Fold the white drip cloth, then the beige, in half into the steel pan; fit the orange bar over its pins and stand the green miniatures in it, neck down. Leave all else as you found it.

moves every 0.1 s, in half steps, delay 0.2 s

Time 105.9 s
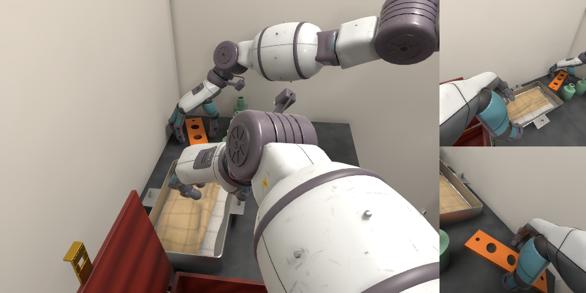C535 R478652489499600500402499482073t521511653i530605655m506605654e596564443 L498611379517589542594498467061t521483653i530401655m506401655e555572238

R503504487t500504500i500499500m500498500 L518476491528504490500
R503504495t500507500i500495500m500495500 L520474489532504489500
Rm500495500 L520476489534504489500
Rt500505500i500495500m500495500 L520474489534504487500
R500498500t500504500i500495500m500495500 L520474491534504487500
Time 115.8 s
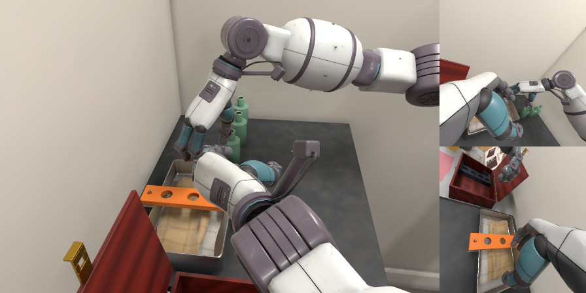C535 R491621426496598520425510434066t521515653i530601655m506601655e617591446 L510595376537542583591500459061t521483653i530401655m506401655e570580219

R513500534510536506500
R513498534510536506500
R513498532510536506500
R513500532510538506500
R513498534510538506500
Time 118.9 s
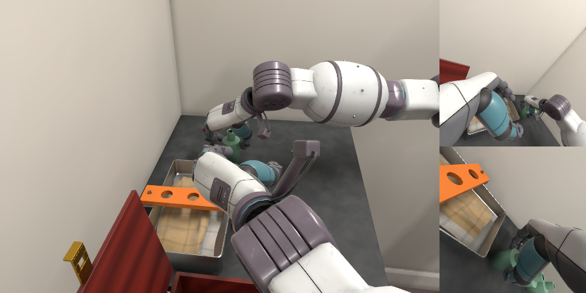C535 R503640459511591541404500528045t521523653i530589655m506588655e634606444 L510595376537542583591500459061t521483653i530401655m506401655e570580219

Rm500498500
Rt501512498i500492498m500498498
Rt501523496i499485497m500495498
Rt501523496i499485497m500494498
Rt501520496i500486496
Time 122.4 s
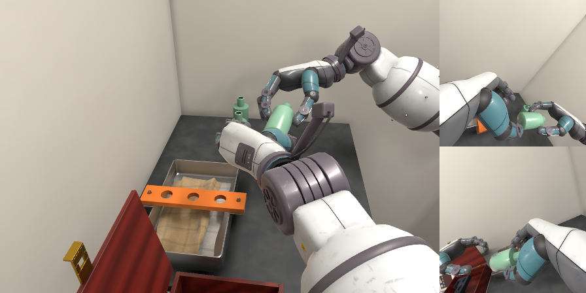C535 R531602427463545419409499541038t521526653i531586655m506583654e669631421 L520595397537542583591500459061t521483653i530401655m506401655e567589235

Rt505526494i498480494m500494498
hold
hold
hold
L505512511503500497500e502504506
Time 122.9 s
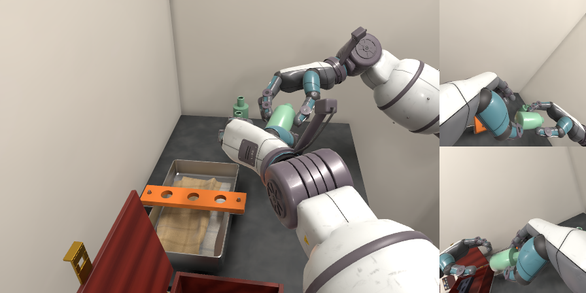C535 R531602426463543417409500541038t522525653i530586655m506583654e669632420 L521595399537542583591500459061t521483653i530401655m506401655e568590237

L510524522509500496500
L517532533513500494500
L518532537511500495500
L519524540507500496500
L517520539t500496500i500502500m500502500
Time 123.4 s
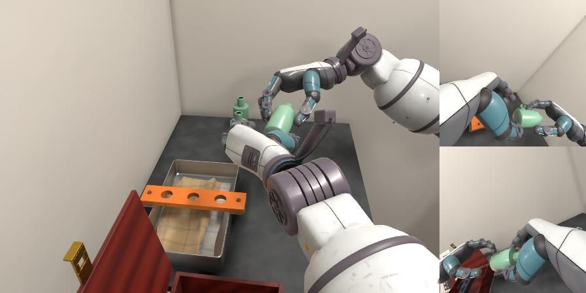C535 R531602426463543418409500541038t522525653i529586655m506582654e669632420 L523599403538536585591500459061t521483653i530401655m506401655e569593239

Rt502527493 L515514533t500493500i500505500m500505500
L511508524i500505500m500505500
L505506511t500495500i500505500m500505500
Lt500496500i500505500m500505500
L500500500i500505500m500505500
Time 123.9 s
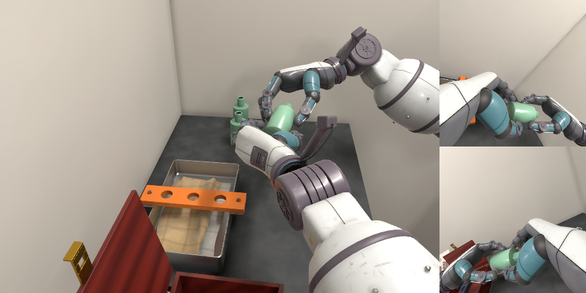C535 R531602426463543418409500541038t521526653i529586655m506583654e669632420 L527603412539533586591500459050t521476653i530406655m506406655e572600248

Lt500502500i500505500m500505500
Li500501500m500505500
Lm500505500
Lm500505500
Rt503520496i500485496m500496499 Lm500505500
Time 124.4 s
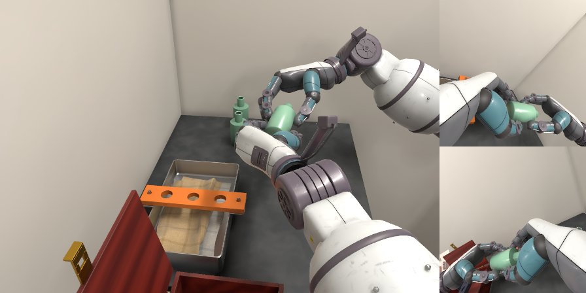C535 R532602426463543418409500541038t521525653i530586655m506583654e669632420 L527603412539533586591500459044t521477653i530411655m506413655e572600248

Rt501507499i500495499m500499500 Lt500495499i500504499m500501499
Rt500499500i500501500m500501500 Lt501484497i500510498m500504498
Lt502475495i500516497m500507497
Ri500501500m500501500 Lt502473494i499517496m500509497
Rt500500499m500501500 Lt503473494i499518496m501510497
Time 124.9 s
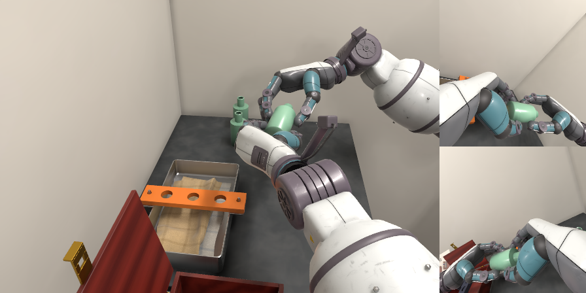C535 R532602426463543417409500541041t521524653i530587655m505584654e669632420 L527603412539533586591500459040t521475653i530412654m506417654e572600248

Rt500498500i500503500m500503500 Lt502480496i499514497m501508498
Rt500494500i500508500m500510500 Lt502482496i500513497m501507498
Rt501491500i500510499m501514500
Rt501493500
Rt500498500i500504500m500505500
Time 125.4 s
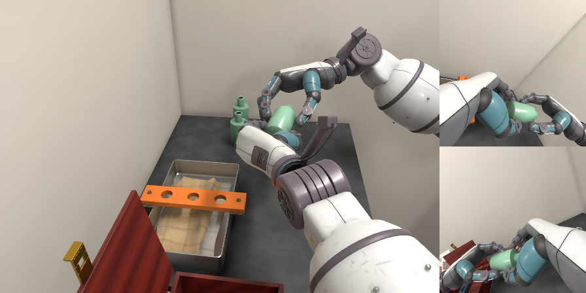C535 R531602426463542417409500541049t521521653i530592655m505589654e669632420 L527604412539533586591500459038t521474653i530412655m506418654e572601248

Rt500502500
R503498503 L499500496
R509490520 L487500483499502504500
R515482540502500499500t500499500i500501500m500502500 L475498469496504509500
R510482555511500495500t500498500e493480545 L463494477488508518500t502480496i499514497
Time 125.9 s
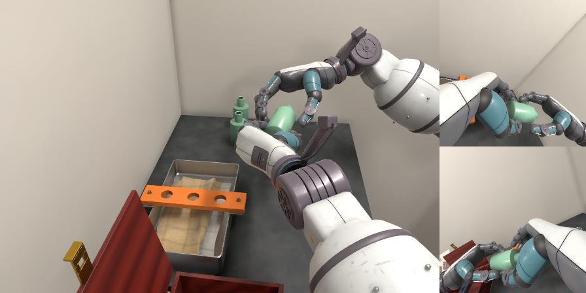C535 R532602427463542417409500541063t522516653i530600655m506599654e669632420 L527604412539533586591500459039t521474653i530413655m506418654e572600248

R499490560523498492500e485472560 L461496492481514524500t502481496i499513497m500506498
R483500554532498489500i500501500 L459494502479518528500t502480496i499514497m500507498
R474512542536498486500 L459500502479516528500t503477495i499516496e447428510
R471514532538498486500 L461496502479516530500t503474494i500517495m500508497e455438516
R471512530538496486500 L463494500479516530500t503473493i500518495m500509497
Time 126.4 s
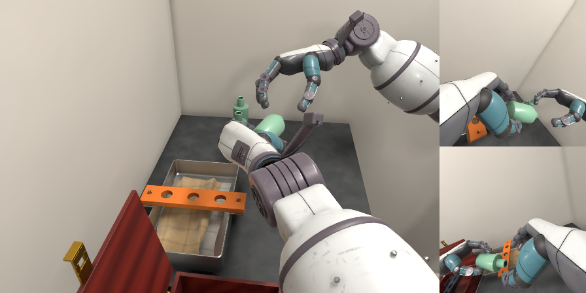C535 R532600441467558426408498540065t522515653i530601655m506601654e666624435 L518604408539552576585511448038t521474653i530413655m506418654e558583246

R473514530538496486500 L463494501479518530500
R471514532538498488500 L464496503479518528500
R471516532538498488500 L462496504479516528500
R469516531538498488500 L464498503479516530500
R471516530538498488500 L464498503479516530500
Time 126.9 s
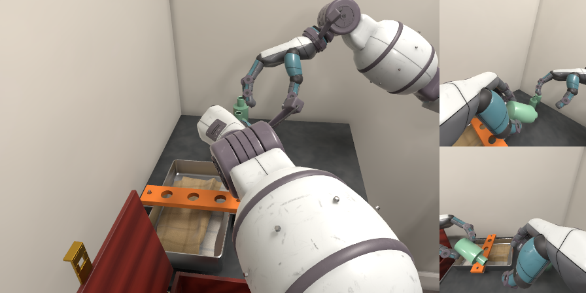C535 R525605449477581446407498537066t522515653i530601655m506601654e660616446 L509605408534572561573521434038t521474653i530413654m505418654e551573250

R470516529538498488500 L466498503479516530500
R470516529538498488500 L466498503479516530500
R470518529538498488500 L466498505479516530500
R470518529538498486500 L466498503479516528500e481460530
R471518530538498488500 L466500503479516528500e481460530
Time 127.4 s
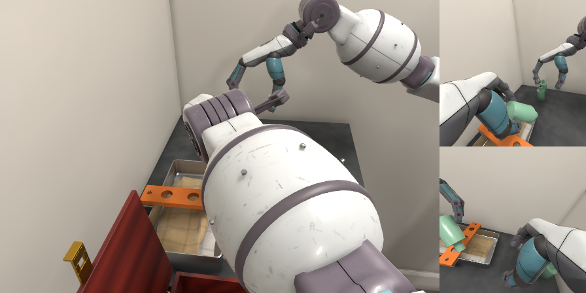C535 R517610459490597480406497533066t522515653i530601655m506601654e650606454 L498605408517590539553525419038t521474653i530413654m505418654e545562260

R468518529538496488500 L466498503479516530500e483464531
R470522529538496488500 L468502502479516530500e487470530
R470520529538498488500 L468498504479516530500e487468530
R475526529536498488500 L468500504479516530500
R483542529536498488500 L468506502479516530500
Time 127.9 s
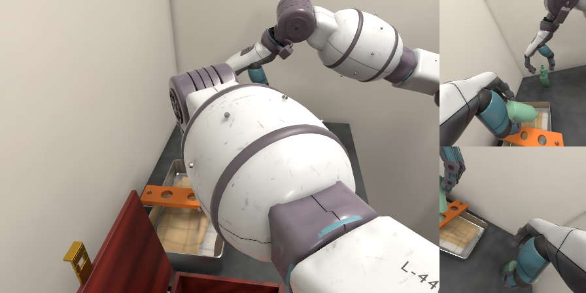C535 R510615469502599513405498530066t522515653i530601655m506601654e640599457 L488606408496598521534521408038t521474653i530413654m505418654e541553268

R491554527532498489500 L466504503479516530500
R497548521525498491500 L460508504479516530500t502479496i499514497m501506499
R502534514515498496500 L456516507479516528500t502481496i499513497m501505498
R503518505 L453524510480516528500t502480496i499514497
R502508501 L455528510484514525500t503477495i499516496m501507498
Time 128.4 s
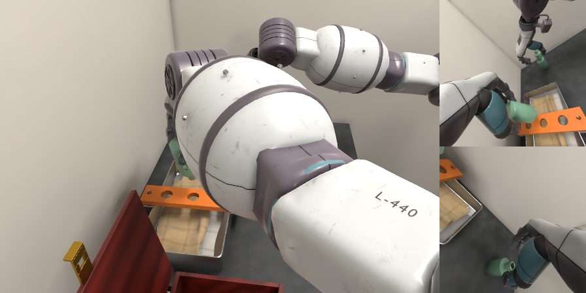C535 R507625477512592538404500529066t522515653i530601655m506601654e637598456 L478608408473596506517511402038t521474653i530413655m505418654e539549274

L465520507488510518500t503474494i499518496m501508498
L478512504493506512500t503473493i500519495e499490521
Lt502476494i500517495m500507497e498490509
L499500498499500502500t502481496i499513497m500506498
L502500499i499513497
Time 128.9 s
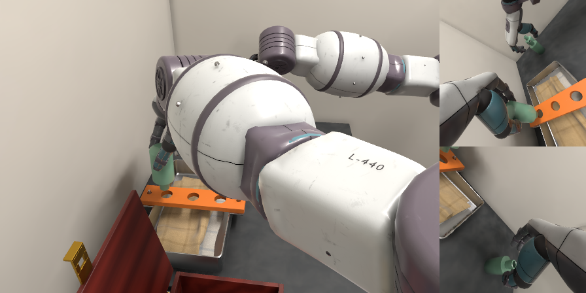C535 R507628478512591541404500528066t522515653i530601655m506601654e638598456 L467613410456590498504500400038t522474653i530413655m506418655e539547284

Lm500505498
Lt501481496
hold
R501508504 L501506502501500496500
R503524512 L498512509500500492500
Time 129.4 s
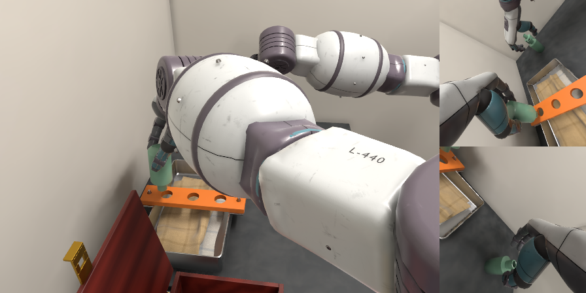C535 R507628478512591541404500528066t522515653i530601655m506601654e638598456 L467613410455589498504499400038t522474653i530413655m505418654e539547284

R505540519 L497518511499500490500
R506548523 L499516511
R506544521t500504500i500497500m500497500 L499512504499498496500
R506534513t500506500i500495500m500495500 L501510502
R504520507i500495500 L499510498
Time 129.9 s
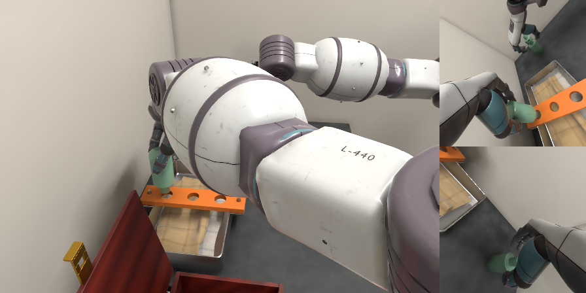C535 R508636482512591540404500528065t522515653i530601655m506601654e640600455 L467617412461592497504499400038t521474653i530413655m505418654e540549289

Rt500504500i500495500m500495500 L501518498
R501502502t500503500i500495500m500495500 L500522500
Rt500503500i500495500m500495500 L501526502
R500502500499500498500t500503500i500494500m500496500 L500526500
R500500500t500499500i500494500m500496500 L499524498
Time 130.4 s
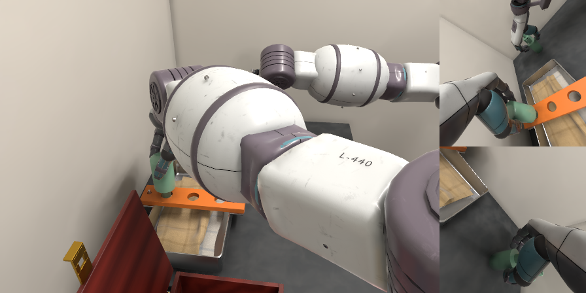C535 R509640483512591541404500528052t522522653i530594655m506593654e641601455 L467620412461592497505499400038t521474653i530413655m505418654e540551289

Ri500494500m500496500 L499516498
Ri500498500m500496500 L500508500
Rm500496500
Rm500496500
Rm500496500
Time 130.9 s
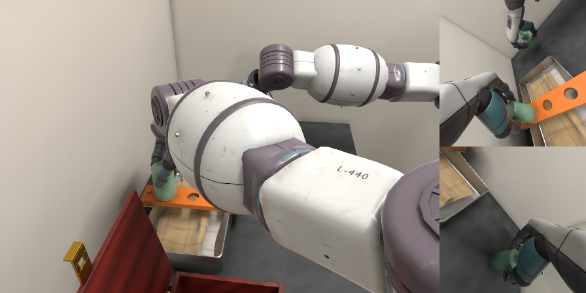C535 R509640483512591540404501528045t522521653i530586655m506587654e641600455 L467626412461592497505499400038t521474653i530413655m505418654e541553290

Rm500496500
Rt500506500i500496499m500499500
Rt501517498i500489498m500497499
Rt501526495i500484496m500494497
R500488500498500501500m500493497 Lt500490498i500507498m501503499
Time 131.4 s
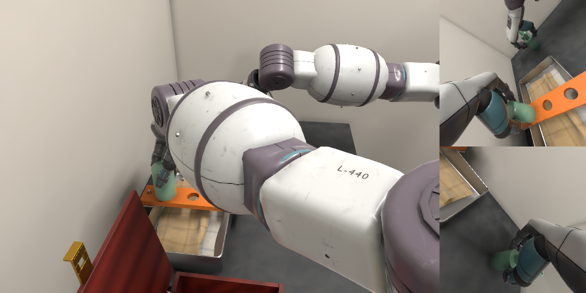C535 R509640483512591540404500528043t522521653i530586655m506583655e641600455 L467626412461592497505499400038t521474653i530413655m505418654e541553290

R501466502493500504500t501518497i499488497m501494498 Lt501500500i500501500m500501500
R502440501483502507500t502519497i499487497 Lt500501500i500499500m500499500
R505424495473502509500
R510426483468502511500t502522496i499485496m500493498 Lt499500500i500499500m500499500
R517444469464502514500t502525494i499483495m500492497 Lt500501500i500499500m500499500
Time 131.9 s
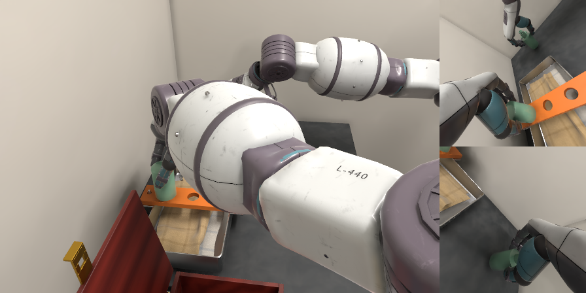C535 R509632483510594533404500529040t522524653i530585655m506583654e642599457 L467626412461592497505499400042t522476653i530411655m505417655e541553290

R520464459462504514500t502526494i500482495 L502490499t500504500i500495500m500494500
R523474455462504512500 L504468499t500507500i500492500m500487500
R523474453462502512500 L508444500503498497500t500502500i500498500m500493500e489470482
R524478450464502512500 L516430498506496492500t500502500i500498500m500495500
R524480450462504512500 L524440496510490485500t500504500i500496500m500495500
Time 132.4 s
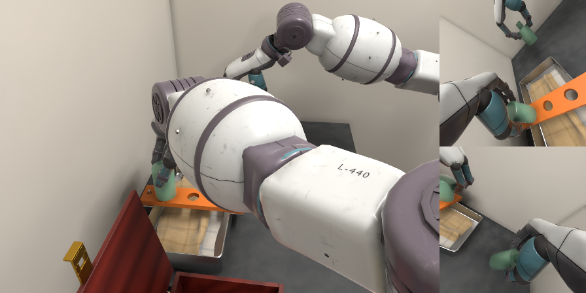C535 R513620472498600502405498532039t522524653i531585655m506583654e648602457 L467621412461592497505499400055t521481653i530404655m505407655e540550288

R524480450462504512500 L529462492515486477500t500504500i500496500
R524480450462502512500e533528483 L532480489520482472500t500501500
R522480451462502514500 L534488489520482472500
R523478453462502514500 L532488489520482472500
R524482450462502512500 L535488491520482472500
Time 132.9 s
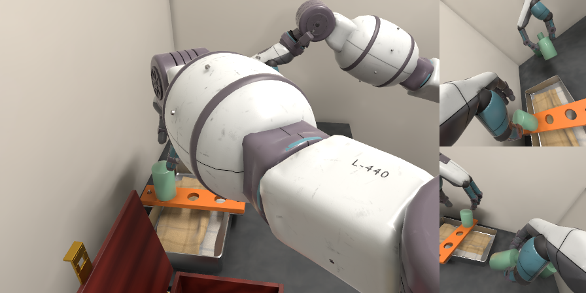C535 R519614458486594469406497534039t521524653i531585655m506583654e656610452 L475610411478597505518509402062t521484653i530401655m505401655e540550279

R524482450464502512500 L534488489520482472500
R524482450464504512500 L534490489520482472500e508516459
R524482450462504512500 L534490489520482472500e508516459
R522482451462502512500 L534488489521482472500e510520458
R522484449462502514500 L536492488521484472500
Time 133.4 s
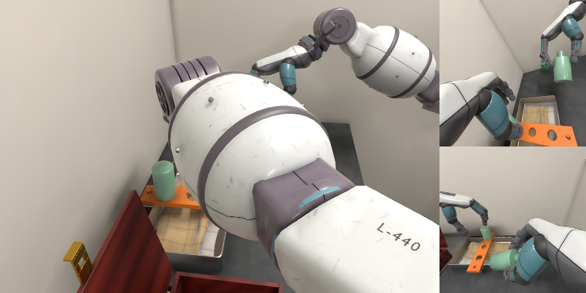C535 R524609445475579444407497538039t521524653i531585655m506583654e663618445 L484608409498598519535518408062t521483653i530401655m505401655e541554271

R522484449462502514500 L534490489520484472500
R521486453466502511500 L536492488520482472500
R519488462472502510500 L534490489520482472500
R513490472479500508500 L536492488520482472500
R509496481486500504500t504526494 L536492488520482472500
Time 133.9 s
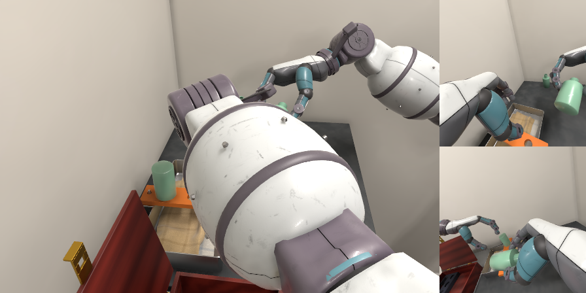C535 R530603430465551422409500541039t521524653i531585655m506583654e670628428 L495604406519590539557522421062t521483653i530401655m505401655e545561257

R503496489492500502500 L538494488520482472500
R501500496496500501500 L536492488520484472500
L539492490520484472500
L539494490520482472500
L539494490520482472500e526530464
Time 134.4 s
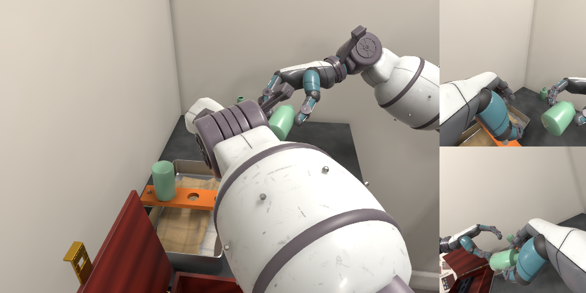C535 R531602426463543418409500541039t522524653i531585655m506583654e672630425 L505601404531577556572519434062t521483653i530401655m505401655e549567249

L538494488520482472500e528532466
L539494490520482472500e531538469
L541496491520484472500
L535496493519486476500
L526496495512490484500
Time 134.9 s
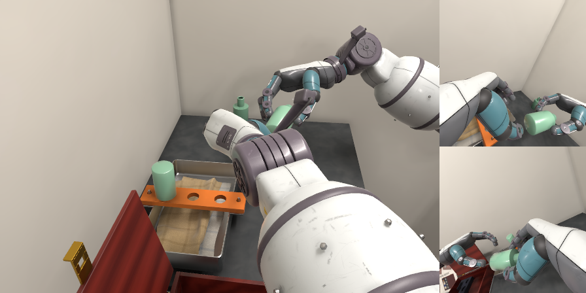C535 R531602426463543418409500541039t522524653i531585655m506583654e672630425 L515598402537557573586509450062t521483653i530401655m505401655e556576240

L516498498508492490500
L510498499506496492500
R500500500 L508502498505498495500
hold
L502500499
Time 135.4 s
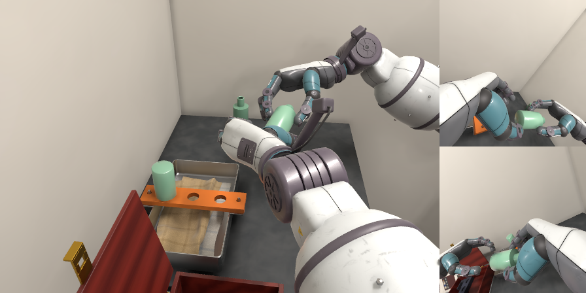C535 R531602426463543418409500541039t522524653i531585655m506583654e672630425 L521597401538543582591500458062t521483653i530401655m505401655e564585236

hold
hold
hold
L506512515503502497500
L514522531507504496500
L519528542507504496500
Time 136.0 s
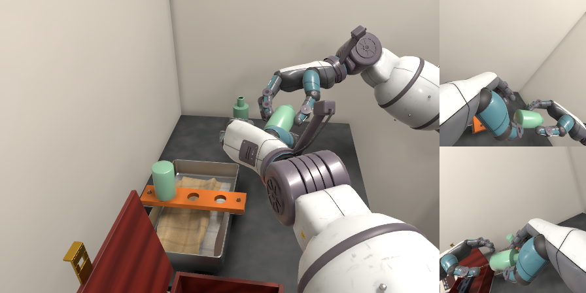C535 R531602426463543418409500541039t522524653i531585655m506583654e672630425 L521597401537542583591500459062t521483653i530401655m505401655e564585236

L519524542t500497500i500502500m501502500
L518518537t500494500i500505500m501505500
L515512527i500505500m500505500
L508504514t500496500i500506500m500505500
Lt500496500i500506500m500505500
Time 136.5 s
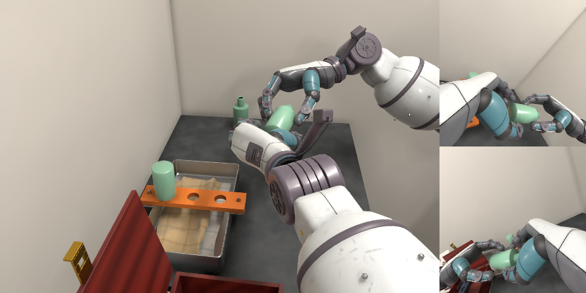C535 R531602426463543418409500541039t522524653i531585655m506583654e672630425 L526602411541538583590500456054t521479653i530405655m506404655e565592246

L498500501502500499500i500506500m500505500
Lt500496500i500506500m500505500
Lt500501500i500501500m500505500
Lm500505500
Lm500505500
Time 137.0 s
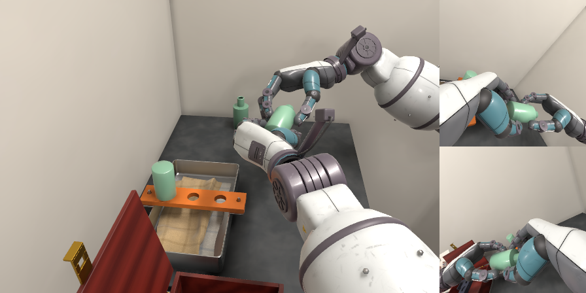C535 R531602426463543418409500541039t522524653i531585655m506583654e672630425 L527603412541537584590500456044t521476653i530411655m506412655e565593246

Rt503520496i499487496m500494498 Lm500505500
Rt501507499i499495499m500498499 Lt500493499i500505499m500502499
Rt500499500i500501500m500501500 Lt501482497i499512497m500504498
Lt502473494i499517496m500507497
Ri501501500m500501500 Lt502479496i499514497m500506498
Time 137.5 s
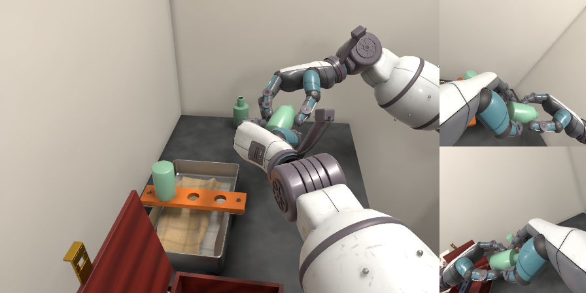C535 R531602426463543417409500541041t522523653i530585655m506583654e672630425 L527603412541537584590500456042t521476653i530412655m506416655e565593246

Rt500500499i500501500m500501500 Lt502481496i500513497
Rt500498500i500503500m500503500
Rt500494500i500508500m500510500
Rt500492500i500511500m500513500
Rt500494500i499509500m500511500
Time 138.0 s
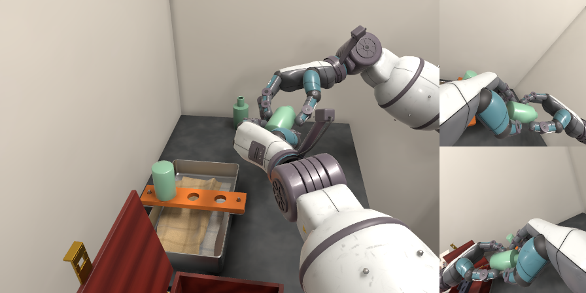C535 R531601426463543418409500541049t522520653i531591655m506589654e672630425 L527603412541537584590500456039t521474653i530413655m505417654e565593246

Rt500498500
Rt500502500
R501498504 L499500496
R509490518 L489500482497502503500
R515482540502500499500t500499500i500502499m500502500 L480498470494504508500e476454471
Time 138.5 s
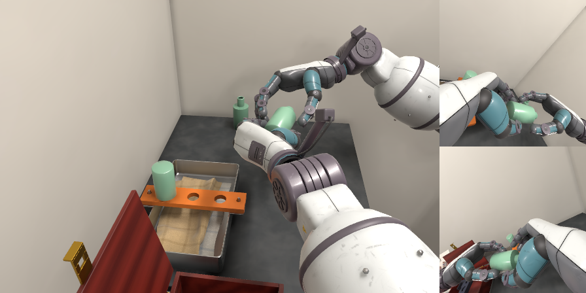C535 R531601426463543418409500541063t522516653i530599655m505599654e672630425 L527603412541537584590500456039t521474653i530413655m505417654e565593246

R511482563512500497500 L473496476490510517500t502480496i499514497e461434479
R501490576523498492500i500501500 L473498491484514525500t502482497i499513497
R488500573530496488500 L471498501480516528500t502480496i499514497
R478510564536496486500 L474500503479518528500t502477495i500516496m501507497
R474514557538498486500e469458556 L474498503480518528500t502481496i500513497m501506498
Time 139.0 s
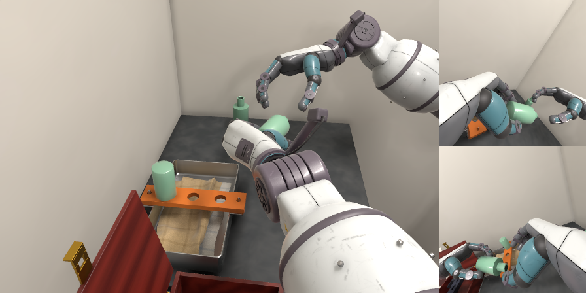C535 R533599442467555424408499540065t522515653i530601655m505601654e670623438 L521604408540553575585509448040t521475653i530413655m505417654e557579243

R473514553538498488500 L475496500481516530500t502480496
R474514550538498488500 L475498500481516530500
R474516552538498486500 L478500502479516528500t502477495i499515496m500507498
R473516555538498486500 L476498504480516528500t502481496i499513497m500506498
R471516555538498488500 L476498504480516528500t502479496i500514497
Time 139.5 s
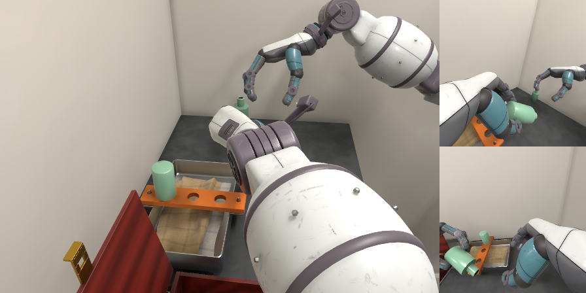C535 R526604457477581446407498537065t522515653i530601655m505601654e662612452 L514605407534574558572520433039t521475653i530413655m506417654e549567248

R473516553540498487500 L476500502481516530500t502480496
R472516551538498488500 L478498502481516530500e479460524
R472516551538498488500 L478500502479516528500t502481496i499512497
R472518551538498488500 L480500503479516528500
R472518551538498488500 L480502503480518528500
